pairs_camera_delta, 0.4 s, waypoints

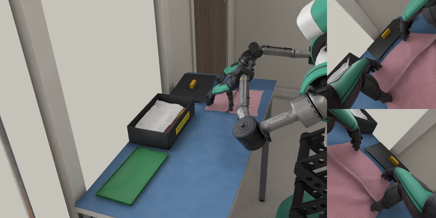R 330 -106 1833, 2 87 49, -99 -6 15, 85, tips 15 -4 125, 21 97 125, 4 97 125, -13 98 122, -28 98 106. L 263 -18 1689, 2 85 52, 80 30 -53, 86, tips 15 4 125, 21 -98 126, 4 -97 126, -13 -97 122, -28 -96 107. Base. Camera 849, -8 -87 -49

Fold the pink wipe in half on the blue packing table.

R: position x=-4 y=-12 z=-5 rotation rx=+0.0 ry=-0.1 rz=+0.1 grip=-13 thumb thumb_x=+0 thumb_y=+9 thumb_z=+0 index index_x=+0 index_y=-7 index_z=+0 middle middle_x=+0 middle_y=-5 middle_z=+0 ring ring_x=+0 ring_y=-10 ring_z=+0 little little_x=+0 little_y=-7 little_z=+3 | L: position x=-4 y=-10 z=-4 rotation rx=+0.2 ry=-0.1 rz=+0.2 grip=-11 thumb thumb_x=+0 thumb_y=-8 thumb_z=+0 index index_x=+0 index_y=+4 index_z=+0 middle middle_x=+0 middle_y=+3 middle_z=+0 ring ring_x=+0 ring_y=+7 ring_z=+0 little little_x=+0 little_y=+4 little_z=+2 | base forward=+0 left=+0 turn_left=+0.0
